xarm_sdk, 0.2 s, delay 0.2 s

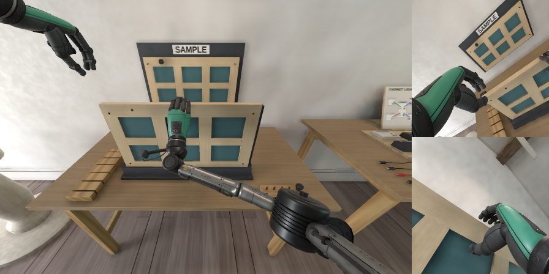R 642 107 1119, 100 -1 -9, 9 -2 100, 67, tips 15 5 124, 21 87 126, 4 88 126, -12 88 121, -27 88 109. L 556 332 1286, 30 0 -95, -95 5 -30, 17, tips 15 -31 124, 24 -63 125, 6 -63 125, -10 -40 66, -21 -39 59. Base. Head 0 28. Camera 138 0 1337, 83 0 -56, 0 -100 0
right.set_servo_cartesian([641.9, 107.3, 1118.7, 95.4, -0.8, 89.3])
right.set_gripper_position(595)
right.move_thumb(15.0, 5.2, 124.4)
right.move_index(20.7, 87.1, 125.6)
right.move_middle(3.8, 87.7, 125.6)
right.move_ring(-12.5, 87.8, 121.4)
right.move_little(-26.6, 87.7, 109.2)
left.set_servo_cartesian([555.7, 332.2, 1285.6, -162.6, 0.9, -93.0])
left.set_gripper_position(154)
left.move_thumb(15.0, -30.8, 124.0)
left.move_index(23.7, -63.4, 125.3)
left.move_middle(5.9, -63.1, 125.4)
left.move_ring(-9.6, -40.0, 66.1)
left.move_little(-21.3, -39.1, 59.4)
base.move(0.0, 0.0, 0.0)
head.move(0.0, 28.0)

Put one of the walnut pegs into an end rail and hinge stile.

right.set_servo_cartesian([581.2, 106.7, 1129.9, 95.3, -0.8, 89.1])
right.set_gripper_position(586)
right.move_thumb(14.9, 6.1, 124.4)
right.move_index(20.6, 86.9, 125.6)
right.move_middle(3.6, 87.5, 125.5)
right.move_ring(-12.6, 87.9, 121.2)
right.move_little(-27.6, 89.6, 109.2)
left.set_servo_cartesian([555.4, 332.0, 1285.9, -162.6, 0.9, -93.0])
left.set_gripper_position(157)
left.move_thumb(14.9, -30.6, 124.0)
left.move_index(23.8, -63.7, 125.3)
left.move_middle(5.9, -63.2, 125.3)
left.move_ring(-9.6, -40.2, 65.9)
left.move_little(-21.1, -39.0, 59.6)
base.move(-0.1, 0.1, 0.0)
